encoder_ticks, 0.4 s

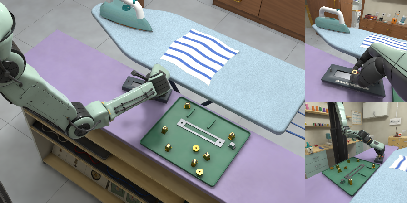R joints -5 18 72 44 -66 -28, 628 227 60, -20 44 -88, 84 53 7, 4, tips 19 39 148, 21 70 150, 8 54 76, -13 52 67. Torso joints 762. Camera 43 -875 1408, 31 57 -76, 87 -49 -1
1987,2253,2864,2551,1301,1729,4,19,39,148,21,70,150,8,54,76,-13,52,67,762

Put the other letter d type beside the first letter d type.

1987,2255,2848,2555,1312,1718,0,22,57,142,24,52,144,8,53,77,-13,52,67,762
